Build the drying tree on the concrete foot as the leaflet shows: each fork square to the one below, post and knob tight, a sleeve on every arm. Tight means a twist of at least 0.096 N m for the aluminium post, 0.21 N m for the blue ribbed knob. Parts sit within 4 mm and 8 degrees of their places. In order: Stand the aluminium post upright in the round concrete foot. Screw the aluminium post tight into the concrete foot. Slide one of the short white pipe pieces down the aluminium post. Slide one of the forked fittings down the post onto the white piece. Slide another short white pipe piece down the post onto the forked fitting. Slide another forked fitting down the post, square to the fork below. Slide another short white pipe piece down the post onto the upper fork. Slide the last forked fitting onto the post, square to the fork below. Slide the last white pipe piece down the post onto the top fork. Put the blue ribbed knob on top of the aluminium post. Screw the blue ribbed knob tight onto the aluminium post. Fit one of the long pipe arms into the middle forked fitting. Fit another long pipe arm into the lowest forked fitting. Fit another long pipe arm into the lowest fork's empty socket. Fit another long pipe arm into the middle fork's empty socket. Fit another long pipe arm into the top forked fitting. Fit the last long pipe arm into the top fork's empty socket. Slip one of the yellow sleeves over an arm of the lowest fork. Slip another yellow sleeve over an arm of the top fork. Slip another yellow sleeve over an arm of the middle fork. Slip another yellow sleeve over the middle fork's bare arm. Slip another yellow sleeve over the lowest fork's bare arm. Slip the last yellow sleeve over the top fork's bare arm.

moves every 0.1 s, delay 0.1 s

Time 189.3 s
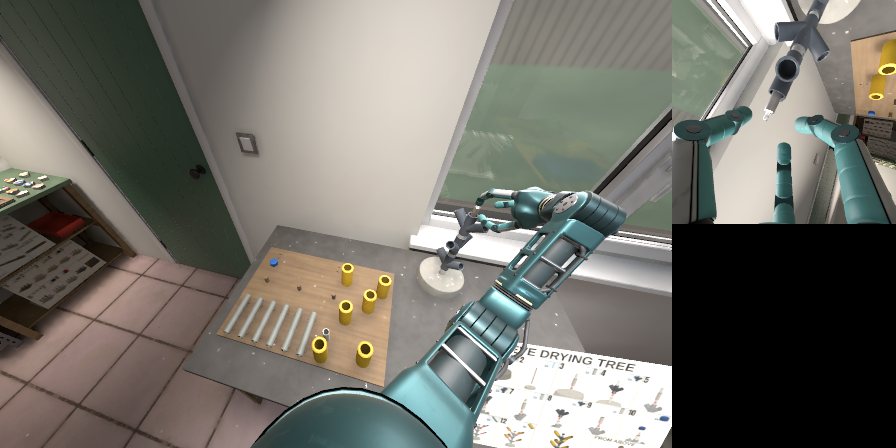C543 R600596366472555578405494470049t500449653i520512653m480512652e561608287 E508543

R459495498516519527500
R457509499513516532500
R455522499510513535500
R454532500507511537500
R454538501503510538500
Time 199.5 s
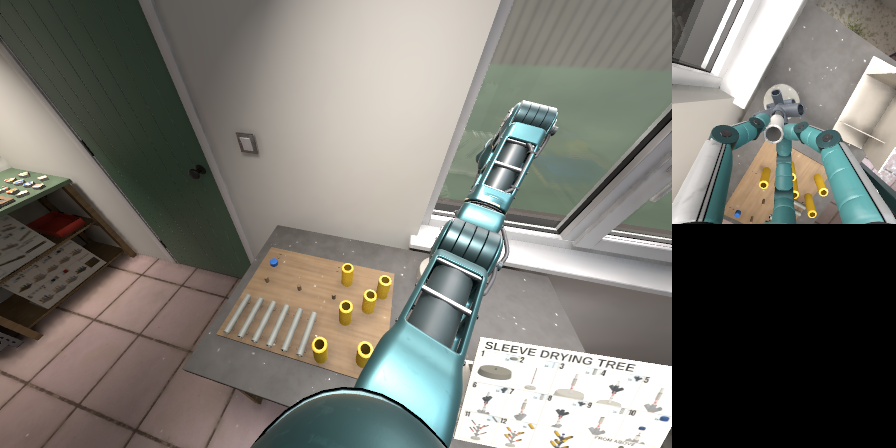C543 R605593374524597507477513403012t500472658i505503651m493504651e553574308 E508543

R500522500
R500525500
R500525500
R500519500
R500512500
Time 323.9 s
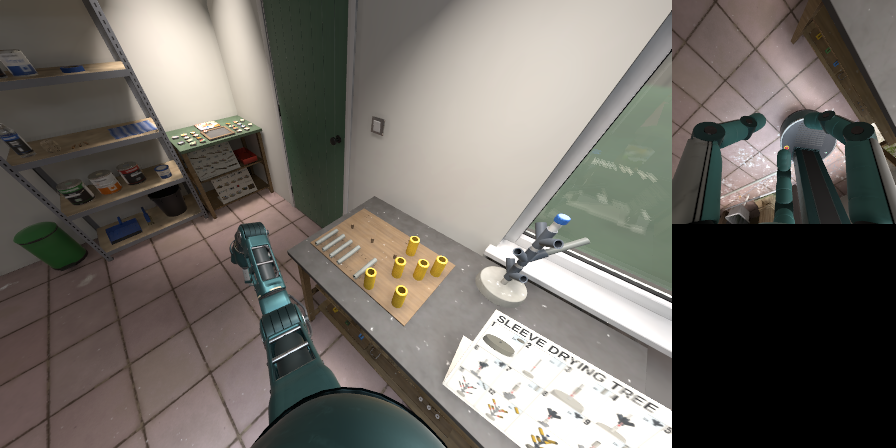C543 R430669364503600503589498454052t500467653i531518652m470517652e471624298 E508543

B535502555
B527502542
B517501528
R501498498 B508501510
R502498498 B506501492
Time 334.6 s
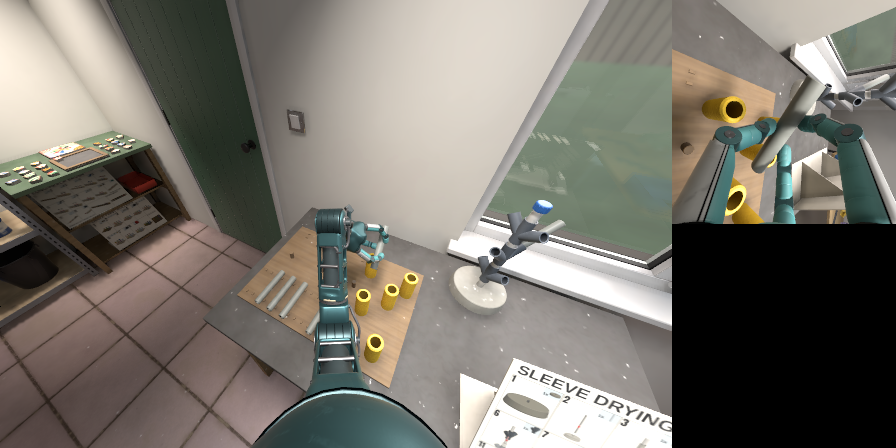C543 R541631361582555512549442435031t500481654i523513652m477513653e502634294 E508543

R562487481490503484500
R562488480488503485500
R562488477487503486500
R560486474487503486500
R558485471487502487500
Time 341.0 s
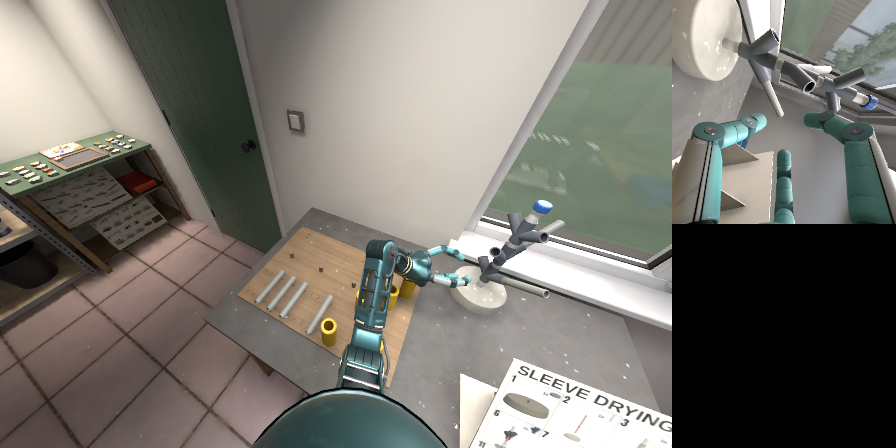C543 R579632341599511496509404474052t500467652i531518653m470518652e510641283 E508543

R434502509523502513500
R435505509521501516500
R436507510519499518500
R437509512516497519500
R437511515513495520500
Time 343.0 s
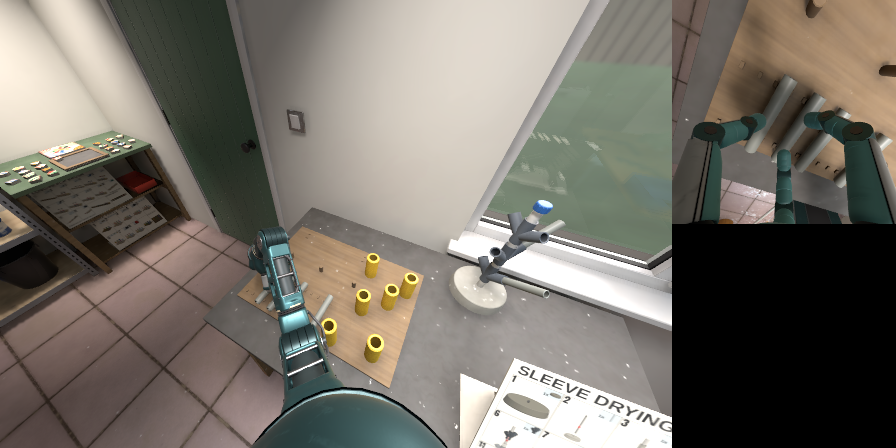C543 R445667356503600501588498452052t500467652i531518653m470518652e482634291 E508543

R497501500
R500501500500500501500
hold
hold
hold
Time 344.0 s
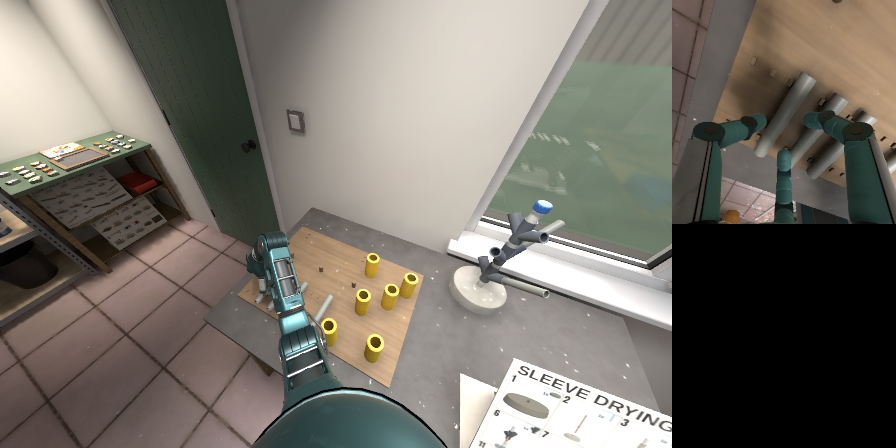C543 R443673356500600500588500452052t500467652i531518653m470518652e482635289 E508543

R500512500
R500506500
R500502500
hold
hold
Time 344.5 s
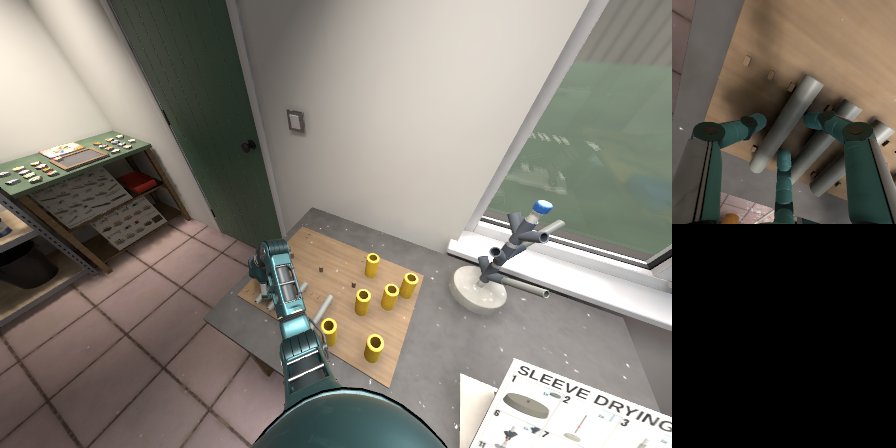C543 R443677356500600500588500452052t500467652i531518653m470518652e483636288 E508543

Rt500510500i493496500m507496500
Rt500506502
Rt500507502i493496500m507496500
Rt500509500
Rt500511499
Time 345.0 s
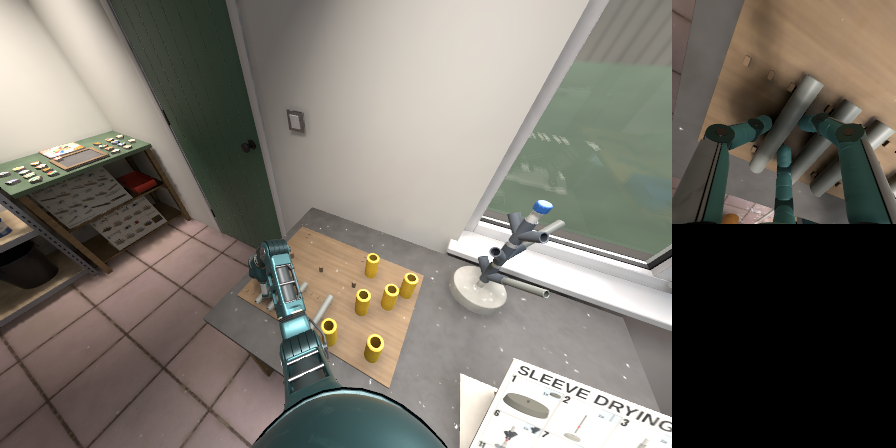C543 R443677356500600500588500452034t500477654i523513653m477513652e483636288 E508543

Rt500512497
Rt500514496i498499499
Rt500516495i497498499m502499500
Rt500517493i495497498m503498499
R502501499t500520490i494496498m505497499
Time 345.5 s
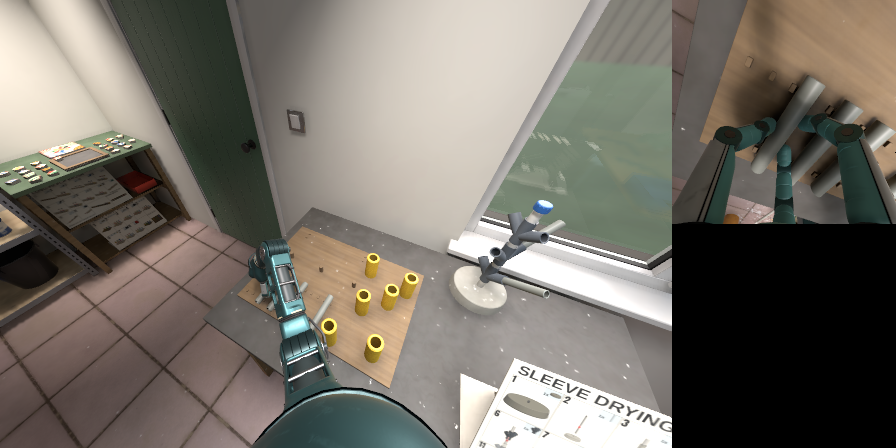C543 R443677356500600501588501452032t500481655i523514653m477513653e483636288 E508543

Rt500520490i493496498m506497499
Rt500521489i491495497m507496498
R502500499
R502497499
R502492500
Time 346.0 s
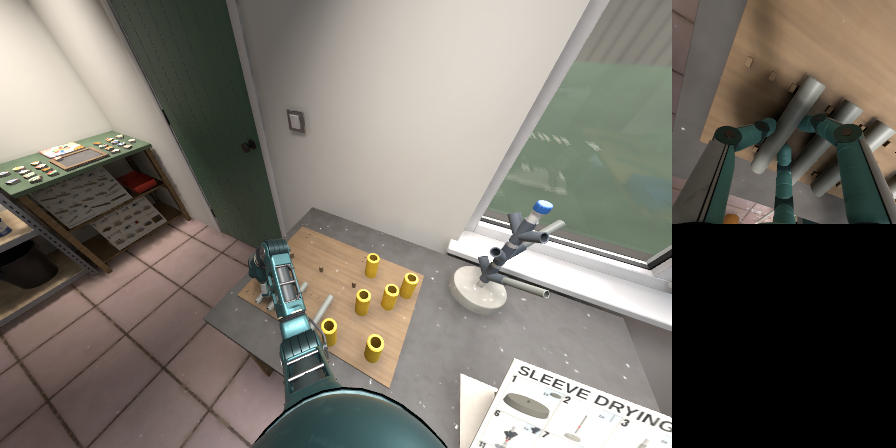C543 R443677356500600500588500452031t500481654i523513653m477513653e483636288 E508543

R505484504500501499500
R509479509501502498500
R519480518502504497500
R529482528502506497500
R540484534503507495500
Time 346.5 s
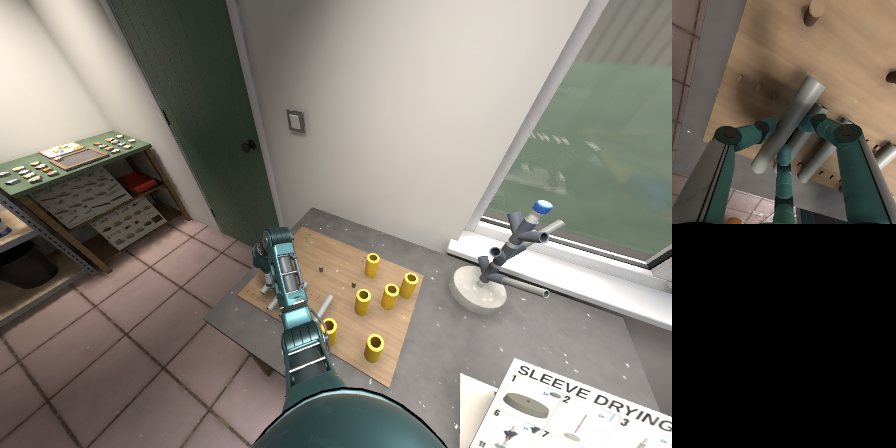C543 R452667364504600503585498447031t500481654i523513653m477513653e484632294 E508543

R548485536504507494500
R553485533504506493500
R555485530504504492500
R556485526504502491500
R558485523503501489500
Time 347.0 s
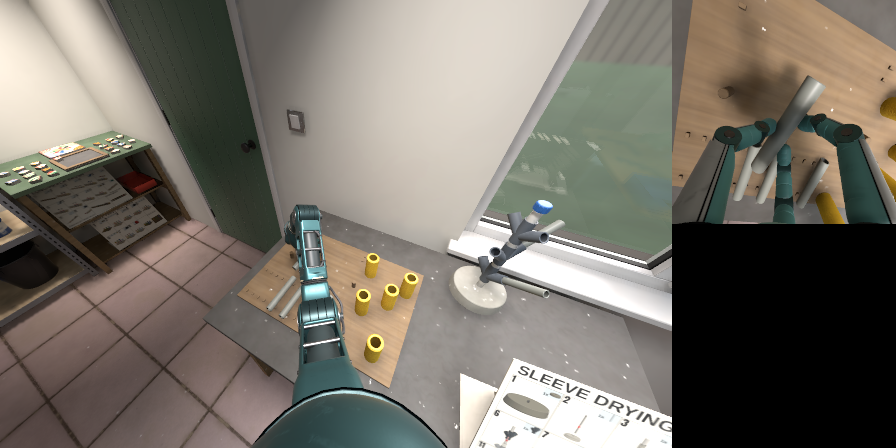C543 R481659381518598509578491439031t500481654i523513653m477513653e493624304 E508543

R559486522503500488500
R559487521503498487500
R559488520502497486500
R559489520502497486500
R560491519502496486500
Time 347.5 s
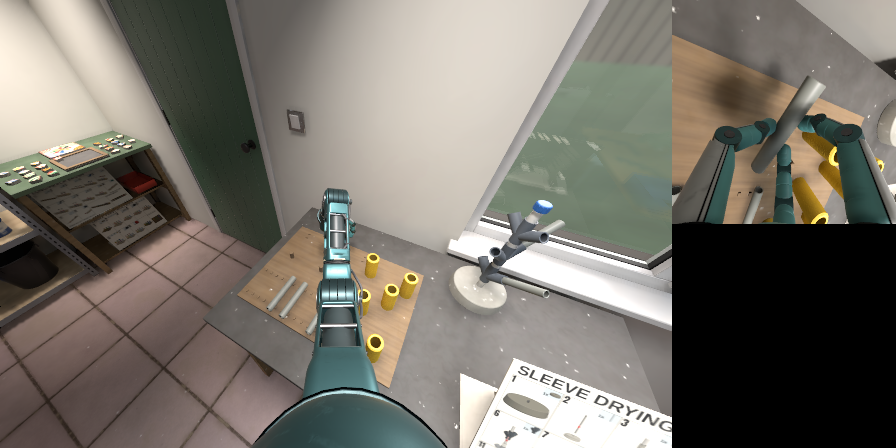C543 R515652393541590514576475441031t500481654i523513653m477513653e503615312 E508543

R560492517502496486500
R561492516503496486500
R562492514504496487500
R562491511505497487500
R562491507505497486500
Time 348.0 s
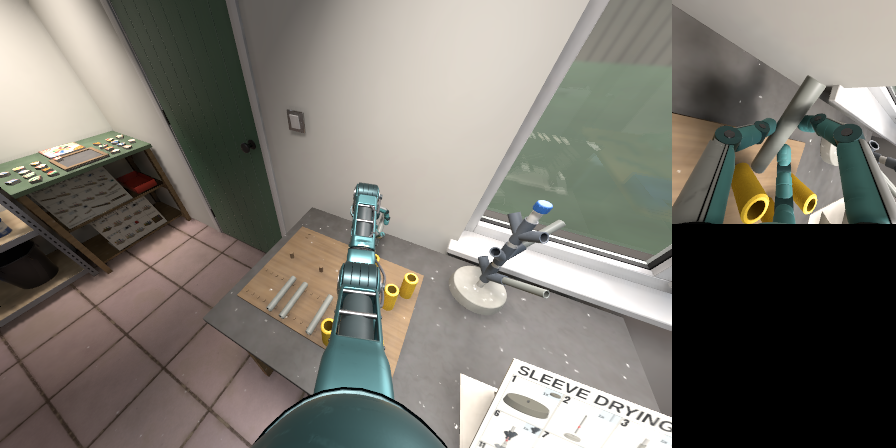C543 R549647401561576522572459444031t500481654i523513653m477513653e515607315 E508543

R562491503504497483500
R563491498503497481500
R562491493499497478500
R561492488496497475500
R560491484494497473500
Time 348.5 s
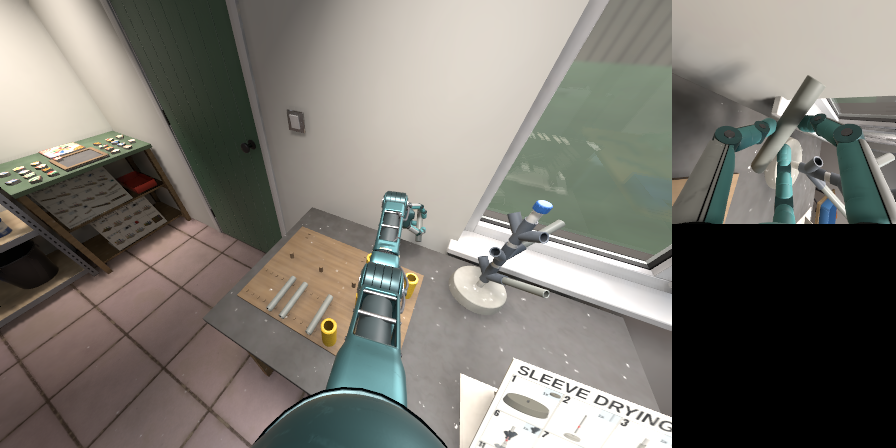C543 R585641400584548527554434448031t500481654i523513653m477513653e526608312 E508543

R559492479493496473500
R555492476494496475500
R549493474496497479500
R537496475497498485500
R525500479498499490500
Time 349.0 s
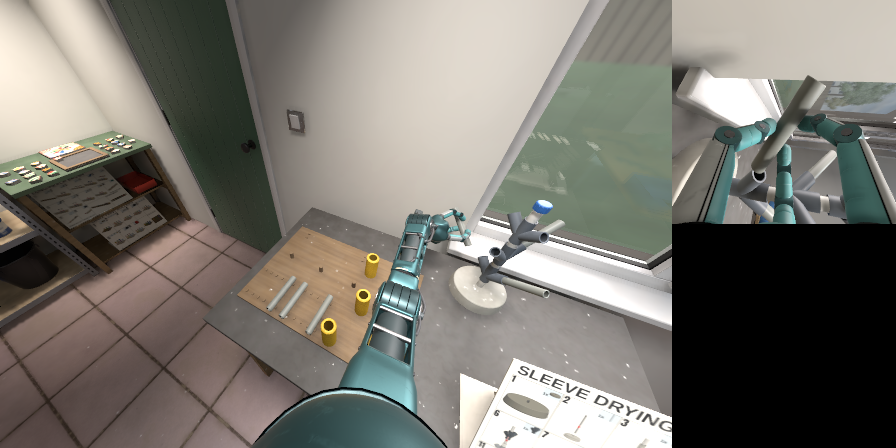C543 R613636387595513530525413458031t500481654i523513653m477513653e533616303 E508543

R513503485
R504504492
R500502497
R500502499
hold
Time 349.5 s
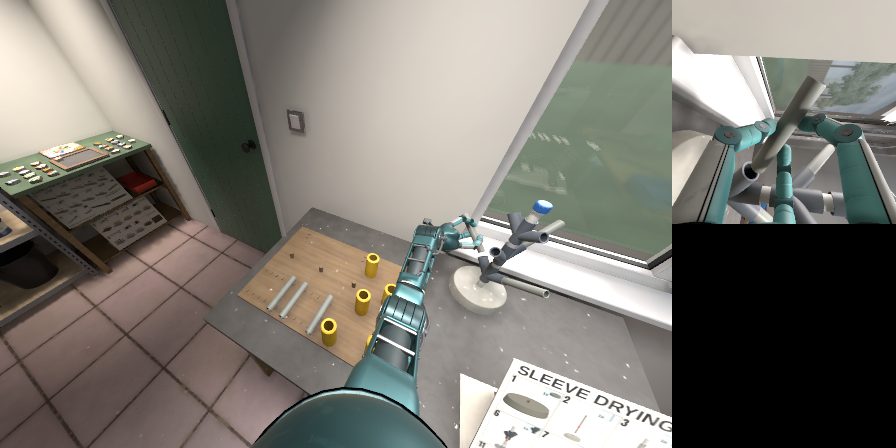C543 R617638382595509530522412459031t500481654i523513653m477513653e534620300 E508543

hold
hold
R500501497501499500500
R501502494
R502504492
R502505493
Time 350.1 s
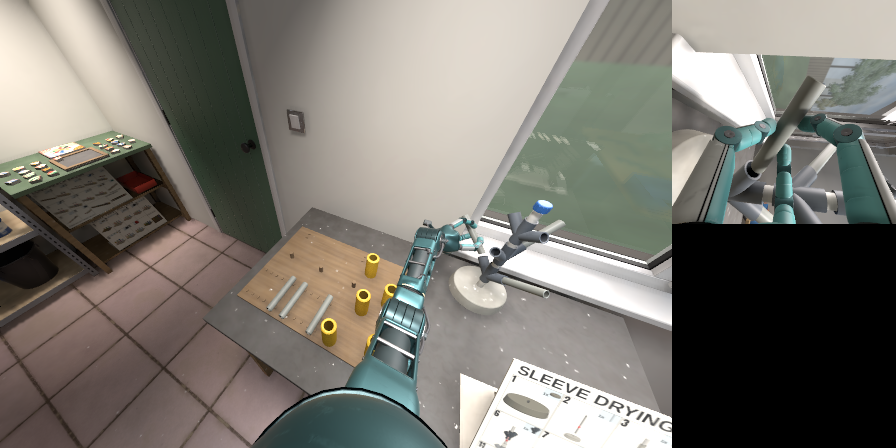C543 R617639381595509531522412458031t500481654i523513653m477513653e534622298 E508543

R501506496501500500500
R500505500502500500500
R501502498506500501500
R501499494509500502500
R502500492510500503500m505497499
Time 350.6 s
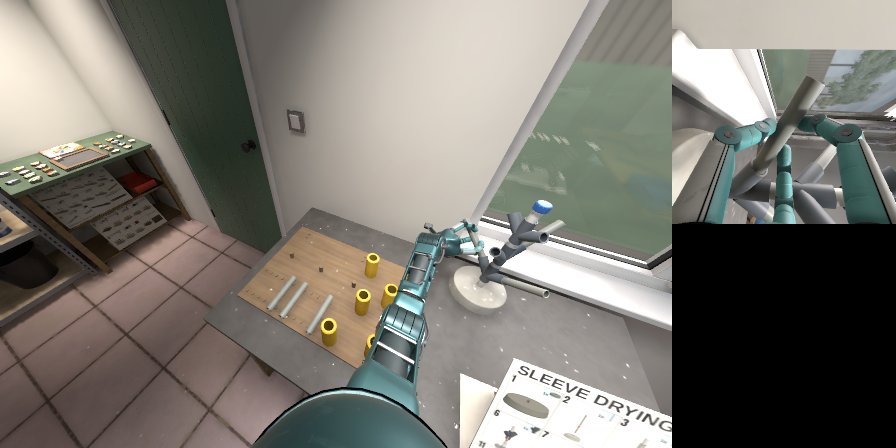C543 R618640379595508531523415452031t500481654i523513653m477513653e534625295 E508543

R503502490509500503500
R504505488507500503500
R504506487505501502500m505497498
R503507490503501501500
R502505494
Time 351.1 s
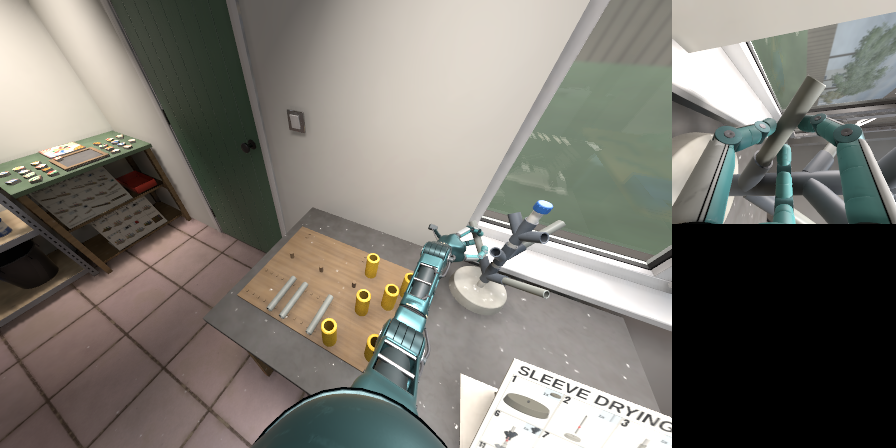C543 R619641374595507532526423442032t500481654i523513653m477513654e534630289 E508543

R501502497
hold
hold
Rt500494498i507504500m493504500
Ri506503499
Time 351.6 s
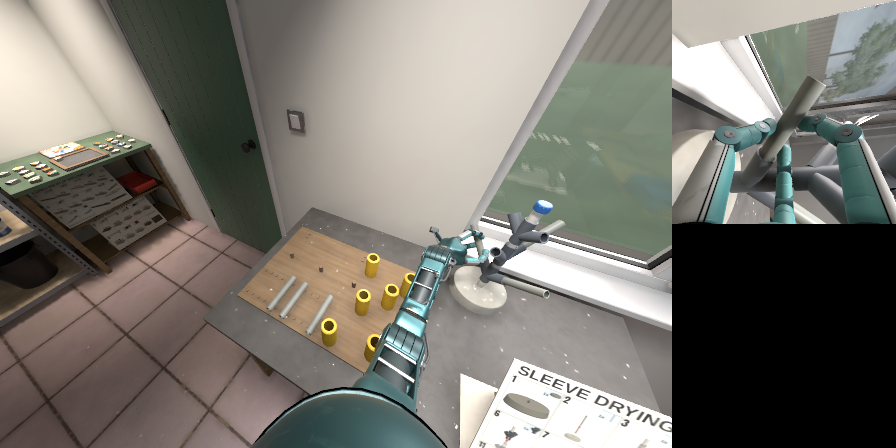C543 R619642373595507532526423441032t500481654i523513653m477513653e534631289 E508543

Rt500494498m493504500
Rt500491499i506504500m495503500
Rt500488500i503502500m499501499
Rt500492501i501501500
Rt500498501
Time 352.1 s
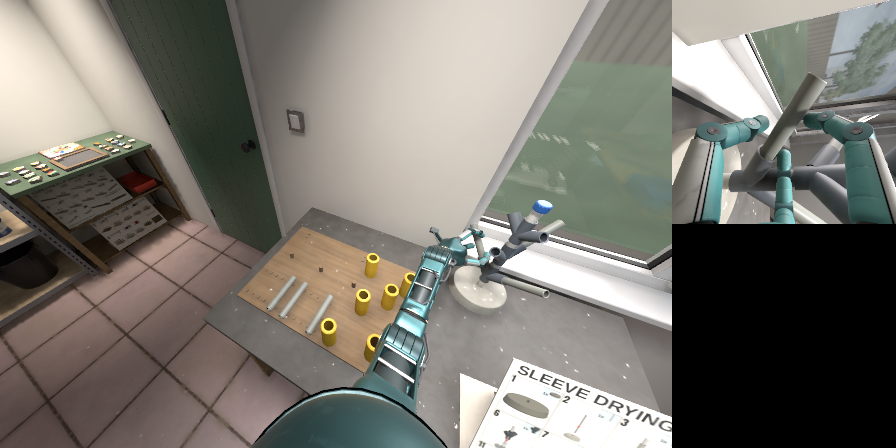C543 R619642372595507532526423441053t500467652i531518652m469518653e534631289 E508543

hold
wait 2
R495500498
R488499497
R478499495500500503500
R467497495500500507500
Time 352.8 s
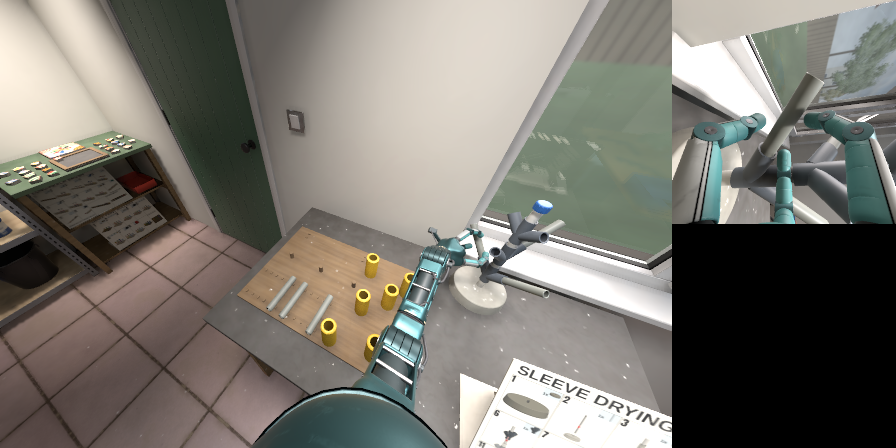C543 R616642372594508532526423441053t500467653i531518652m470518652e530634287 E508543

R455496497499500513500
R446496499498500519500
R440497500497500523500
R436498499495499525500
R434498499495498524500
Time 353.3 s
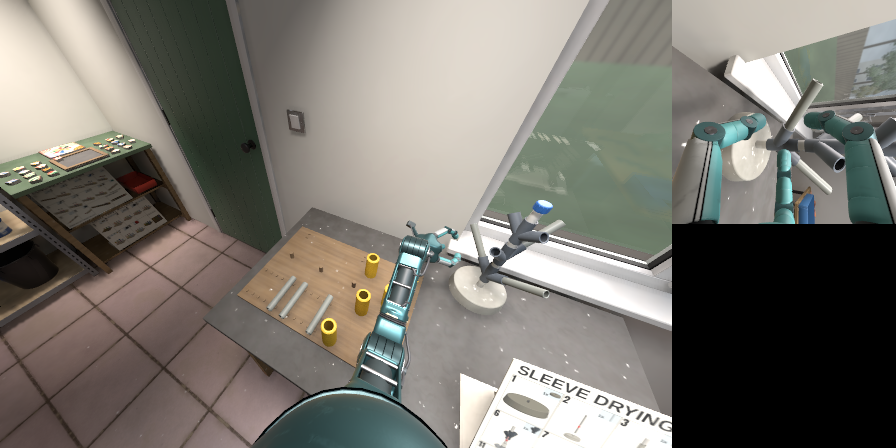C543 R588641370587538532550434444053t500467653i531518652m470518652e522636288 E508543

R434497498496498523500
R435498497497498521500
R435500497497497520500
R436503496498497519500
R436507495498498519500
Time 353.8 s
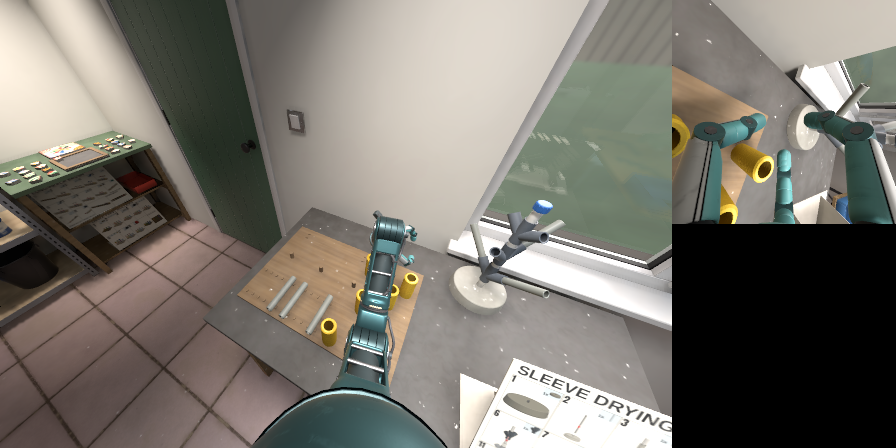C543 R551641369563571533575456451053t500467653i531518652m470518652e514635292 E508543

R437513493497498518500
R439518491496498517500
R440523491494498516500
R441526491493499515500
R441525491491500514500
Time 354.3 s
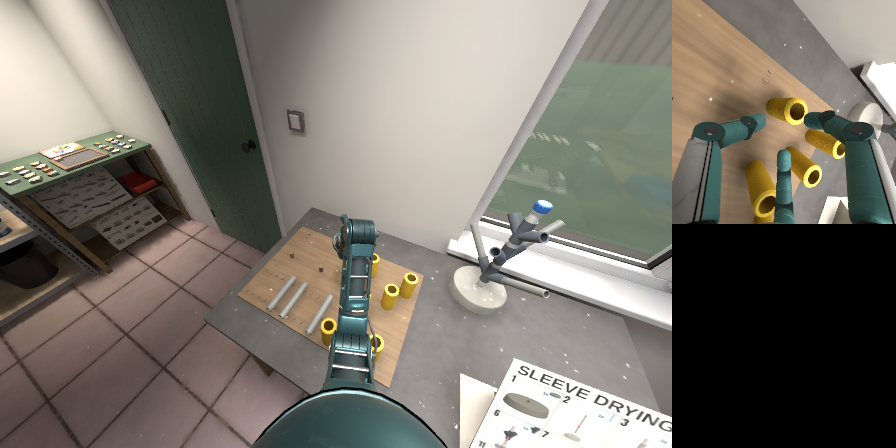C543 R516651364536589528587478456053t500467653i531518652m470518652e505638289 E508543

R441522492490501513500
R440517493490502512500
R438514492489503512500
R437511489491503511500
R438510486493503510500
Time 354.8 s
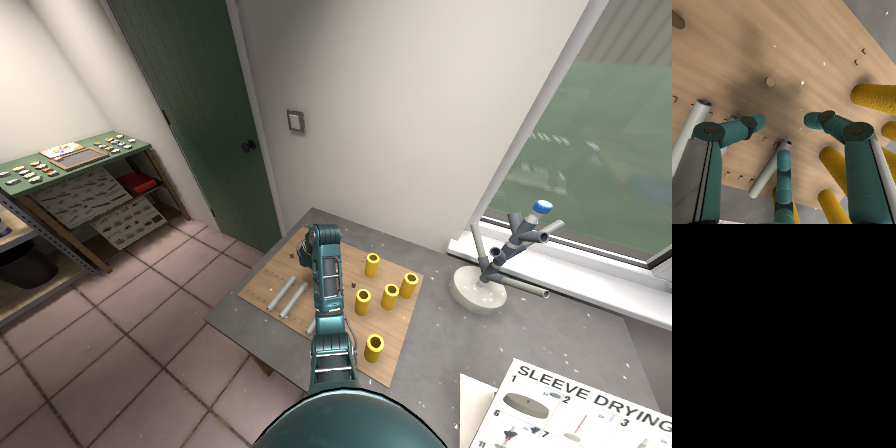C543 R482662359515598509589490456053t500467653i531518652m470518652e495637290 E508543

R445510483494503510500
R452510482496502509500
R466508485498501506500
R480506489498501504500
R491503495
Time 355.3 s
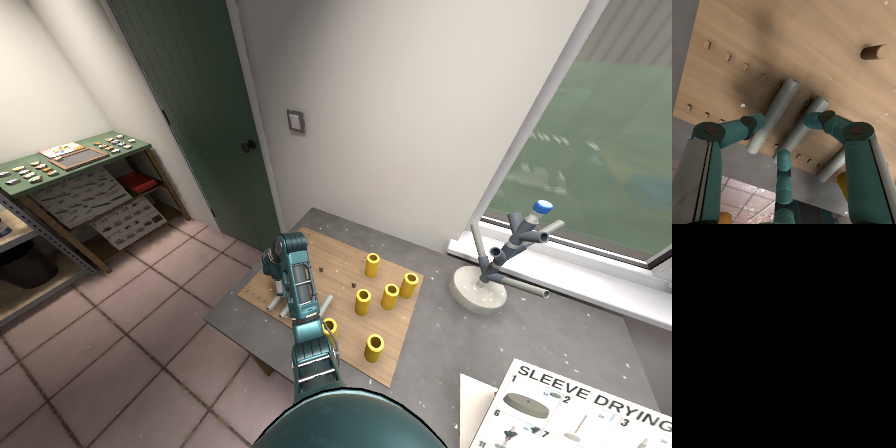C543 R456667350502600500588499452053t500467653i531518652m470518652e488639285 E508543

R497501499
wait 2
R501500500
hold
R501501500
R500505500
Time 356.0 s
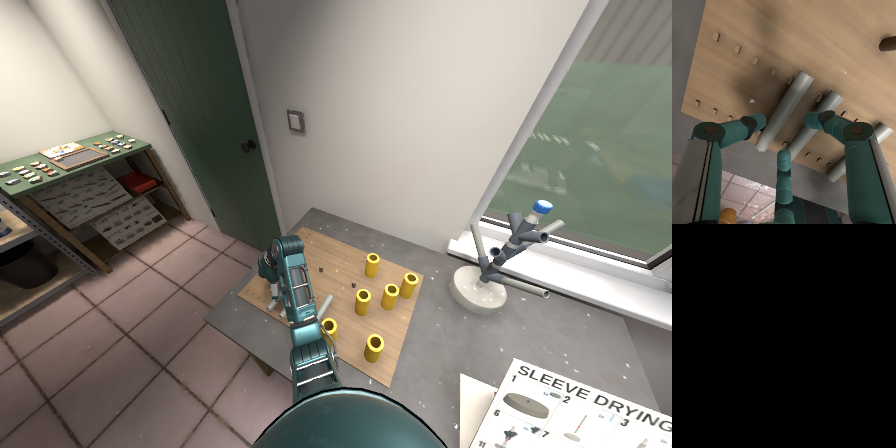C543 R455667349500600500588499452053t500467653i531518652m470518652e488639285 E508543

R500510500
R501515500501501501500
R501519500
R500517500
R500512500
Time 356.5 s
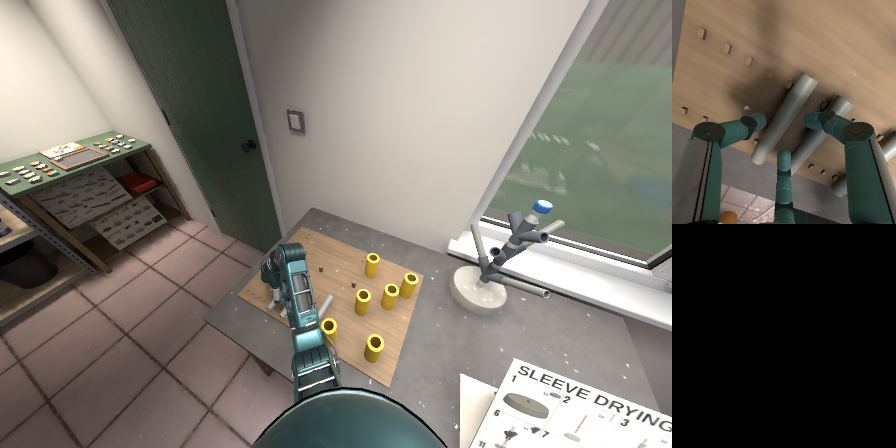C543 R455675350500600500587501451053t500467653i531518652m470518652e489641282 E508543

R500506500
R500502500
hold
hold
R500500500t500510500i493496500m507496500
Rt500507502
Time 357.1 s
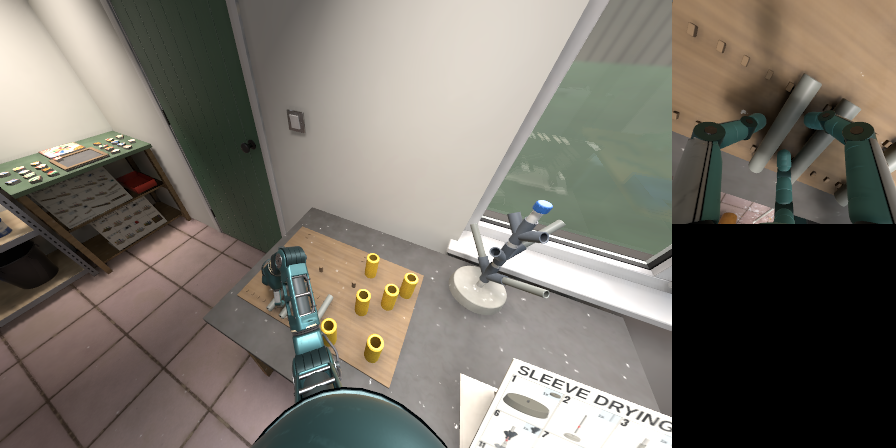C543 R455677349500600501587501451052t500467653i531518652m470517652e489642281 E508543

Rt500507502i493496500m507496500
Rt500510500
Rt500512498
Rt500514497
Rt500515495i499499500
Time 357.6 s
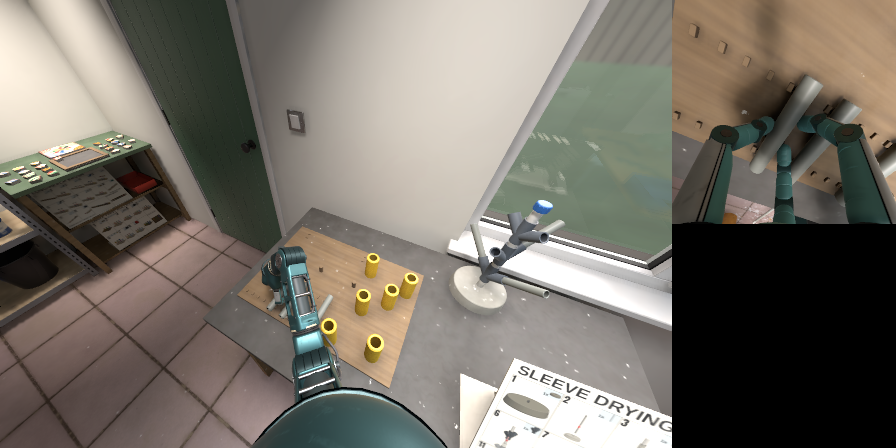C543 R455677350499600501587501451033t500479655i523513653m477513653e489642281 E508543

Rt500517493i498499500m502499500
Rt500519491i496498500m503498500
Rt500520490i495497499m504497499
Rt500520489i494496498m506497498
Rt500521489i493496497m507496497
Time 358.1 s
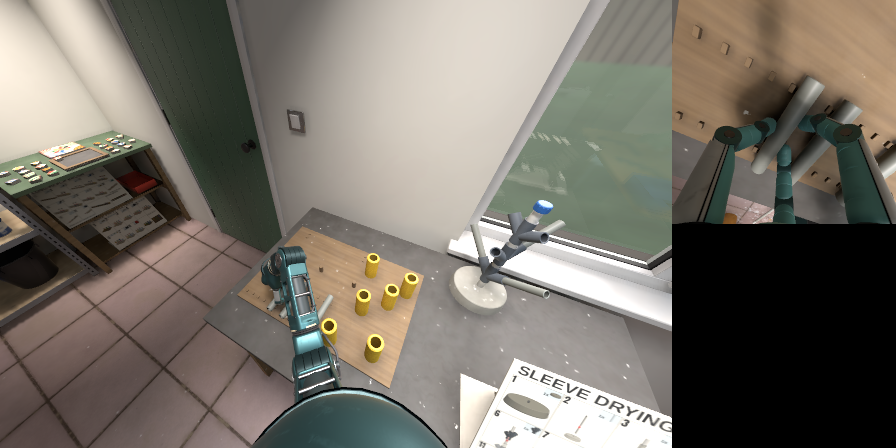C543 R455677350499600501587501451032t500481654i523513653m477514653e489642281 E508543

hold
R502497499
R503491499
R505483503502499500500
R508477508506497500500
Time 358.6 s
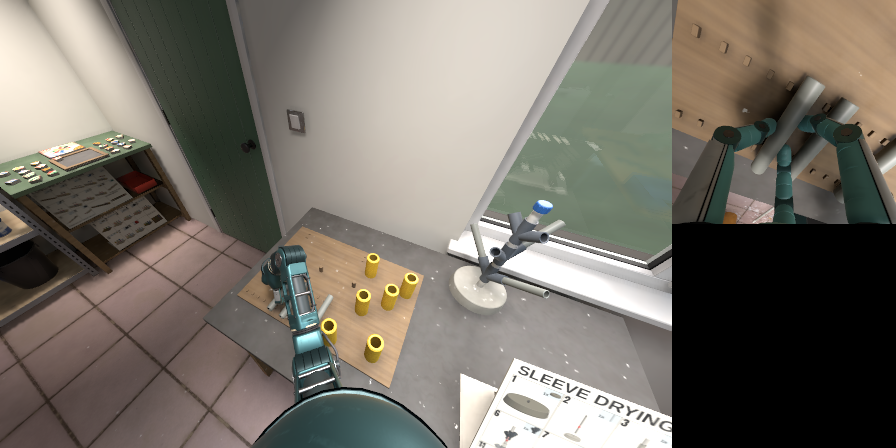C543 R455674350499600501587501452032t500481654i523513653m477513653e489641282 E508543

R517475516512493501500
R527474524518489502500
R537474530524487502500
R544474533530486502500
R546473533533486501500
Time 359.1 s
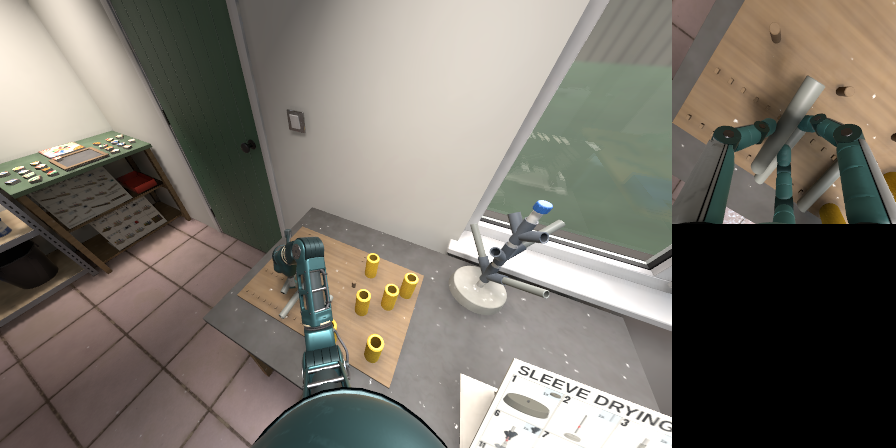C543 R469660363494594533594516471032t500481654i523513653m477513653e498643281 E508543

R545471532535487499500
R545469531535490496500
R546469530534493492500
R549471527531494487500
R552474523529495483500
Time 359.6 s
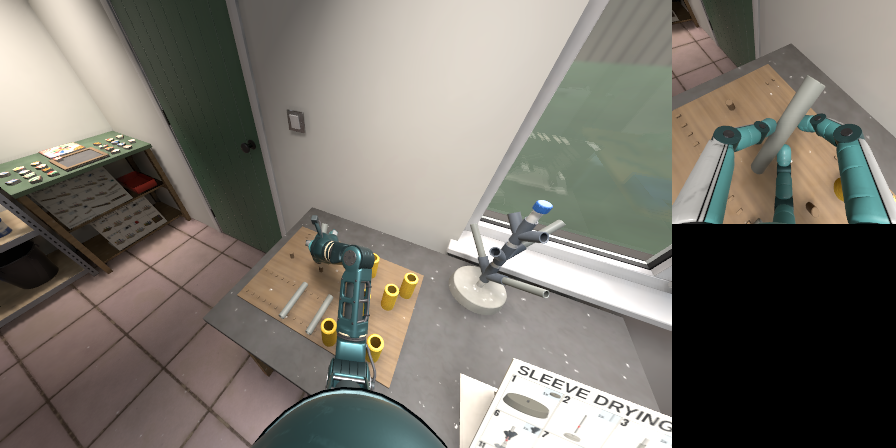C543 R495643381488557581599516503032t500481654i523513653m477513653e510644278 E508543

R555479515527496481500
R559484506526496480500
R560488496525497482500
R559490488525500484500
R559491481526503486500
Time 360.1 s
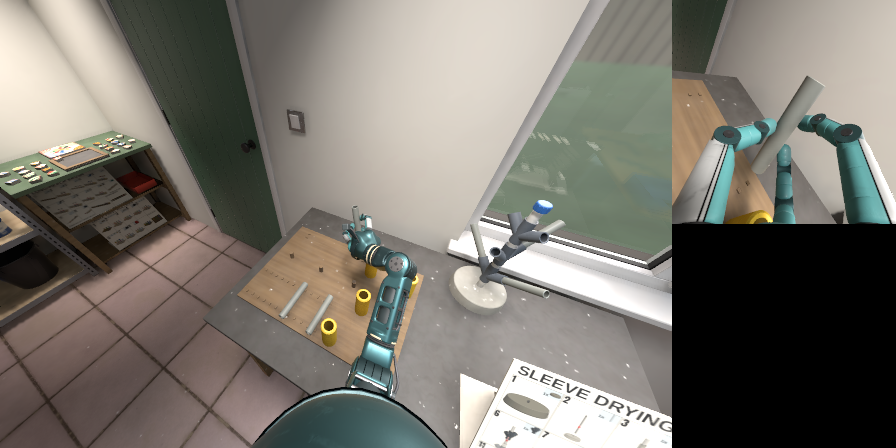C543 R526632385494514599597479509032t500481654i523513653m477513653e520644274 E508543

R556490476527506487500
R554489472527510488500
R553489469527514488500
R552489467526517487500
R551488466525520487500
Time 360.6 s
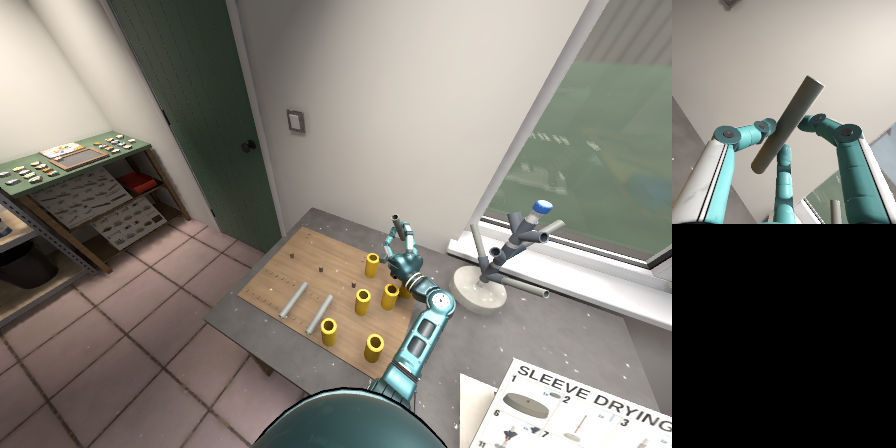C543 R558625370508464593588459476031t500481654i523513653m477513653e525647263 E508543

R551486466524522487500
R550486467522523486500
R548486468519523487500
R544489471516522489500
R537494479512517491500
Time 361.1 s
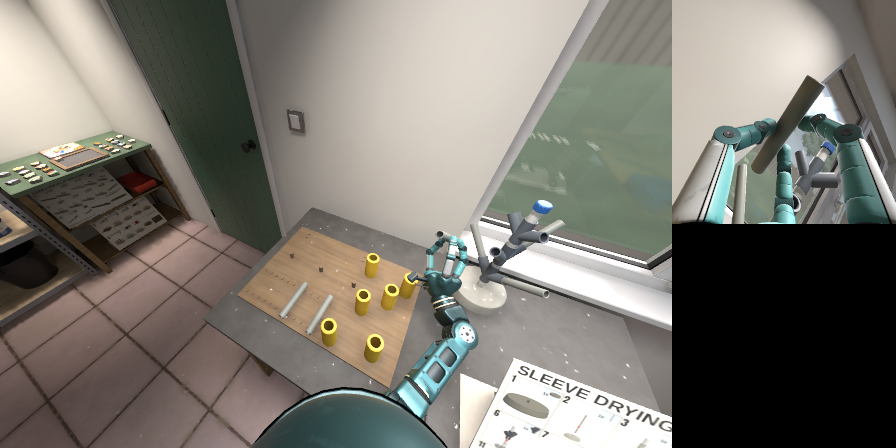C543 R586616351527427563557460429031t500481654i523513653m477513653e530646262 E508543

R528499487507512494500
R518501494504507497500
R509503499
hold
R500500500
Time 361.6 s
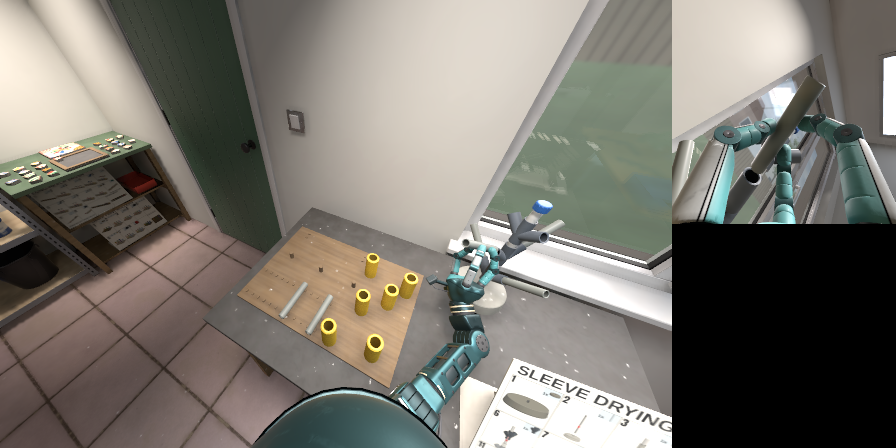C543 R597616345529419550542464417031t500481654i523513653m477513653e535643264 E508543

hold
hold
R501501500500500501500
R503502500
R505504501
R506505502
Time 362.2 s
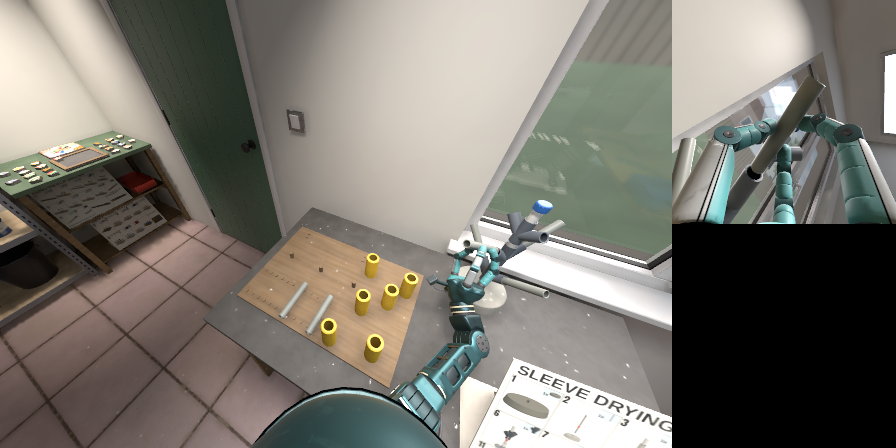C543 R598617345530419550543464417031t500481654i523513653m477513653e537642265 E508543

R504506501499500501500
R501504500499500503500
R501501500498500506500
R503497501497500509500
R505498502497500510500
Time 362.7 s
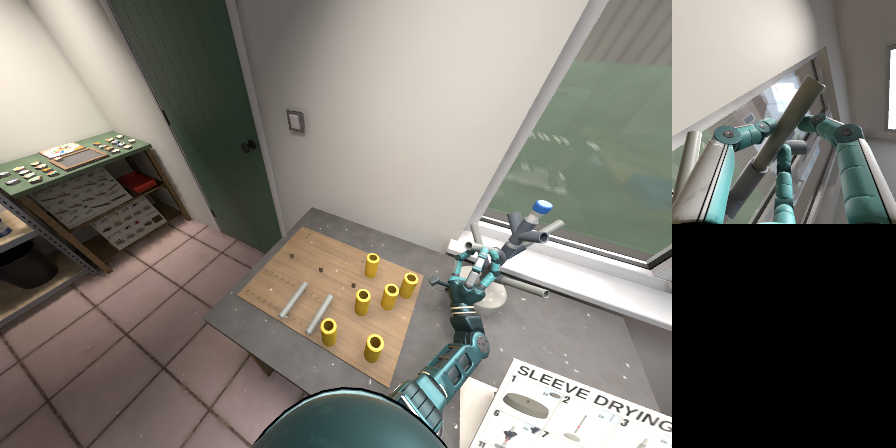C543 R600619346535422552545465418031t500481654i523513653m477513653e535643264 E508543

R508500503498500509500
R510503503498500508500
R511505503498500506500m506497498
R510506503
R506505502
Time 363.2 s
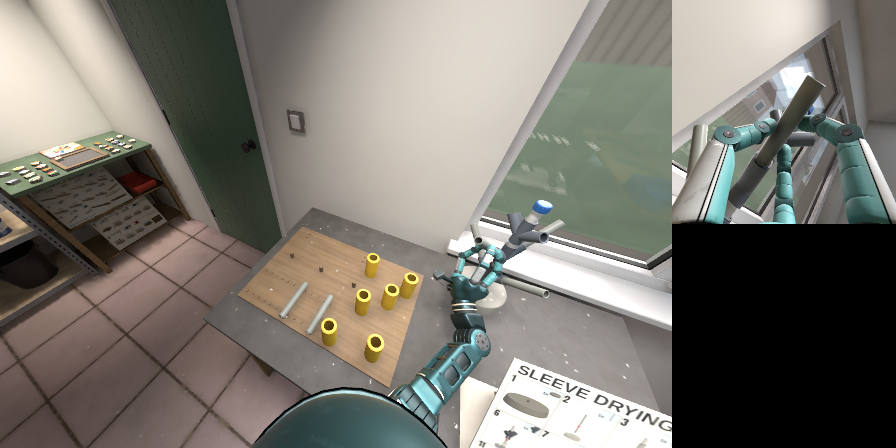C543 R605619347545430555549469419032t500481654i523513653m477513653e535643264 E508543

R502502501
hold
hold
hold
hold
R501501501
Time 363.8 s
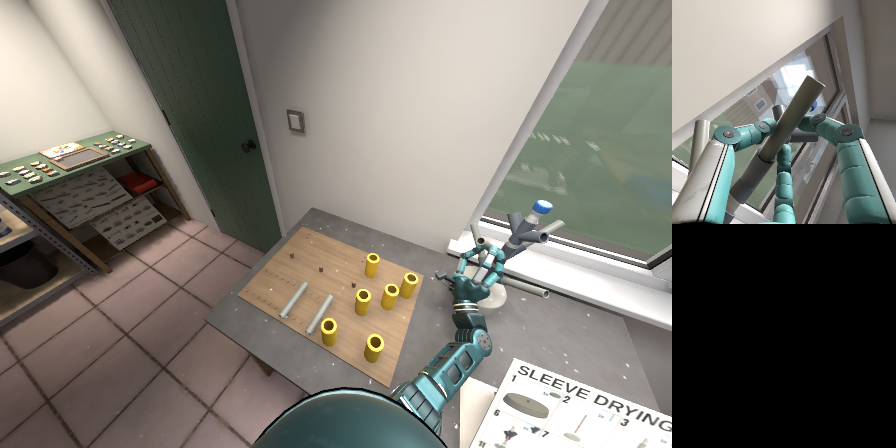C543 R606620348545430555549469419032t500481654i523513653m477513653e536643264 E508543

hold
hold
Rt500502497i507504500m493504500
Rt500494498i506504499m494504499
R500501500t500494498i506503499
Rt500494497i507504499m493504499
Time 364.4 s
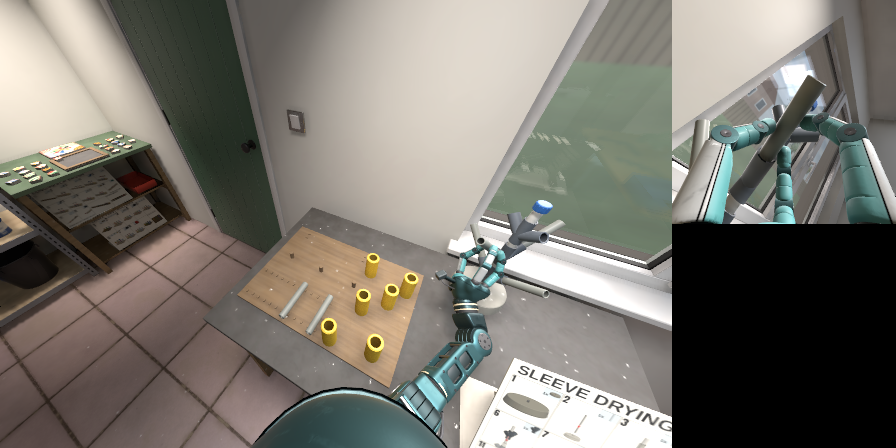C543 R606620348545430555549469419041t500478652i528516652m472516652e536643264 E508543

Rt500489500i503502500m496502500
Rt500489502i500500501m499500501
Rt500494502
Rm502499500
Rt500501500
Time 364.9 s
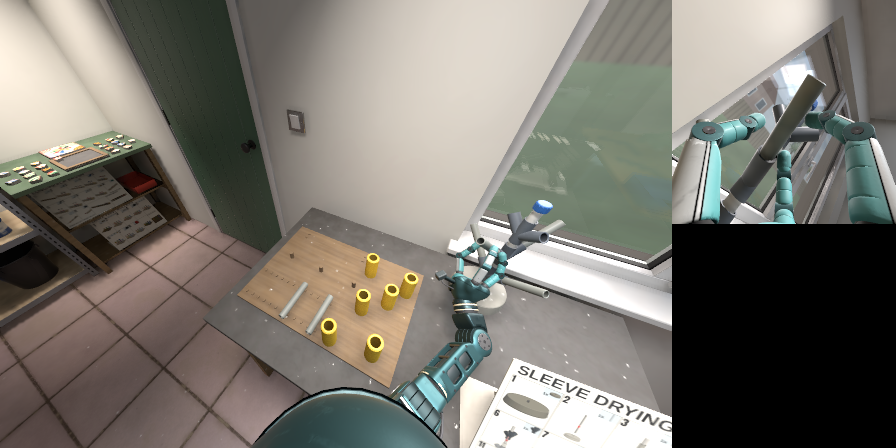C543 R606620348545430555549469419053t500466652i530518653m469518653e536643264 E508543

hold
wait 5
R497503497
R494507493
R486512490500497502500
R476515489499492505500
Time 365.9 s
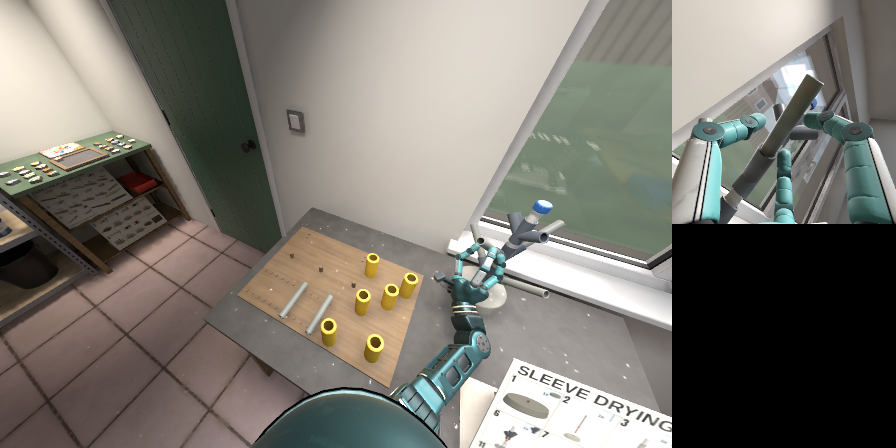C543 R604622346545430555550469419053t500467652i530517653m470518652e533645262 E508543

R463514491496485509500
R451511493493478513500
R443508496489475517500
R438506499485473519500
R437502503481474519500
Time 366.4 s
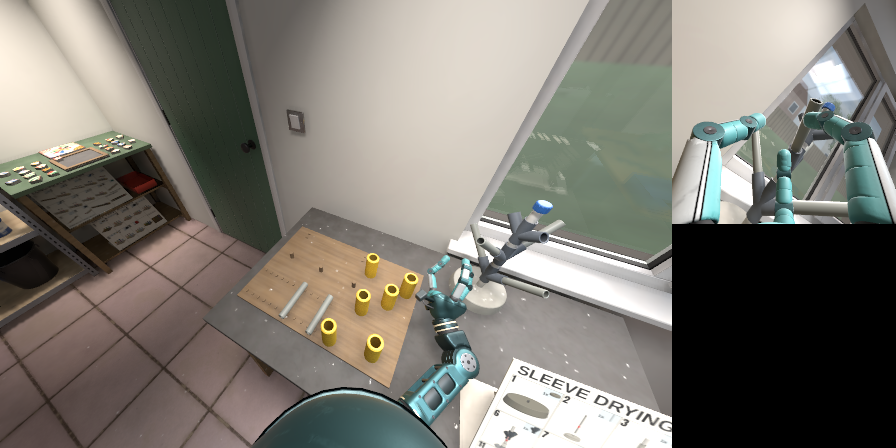C543 R579629343536450578581476447053t500467652i530517653m470518652e516652250 E508543

R437500506477476518500
R437499511474479516500
R437501515472481515500
R438504516471484514500
R437507516469487513500
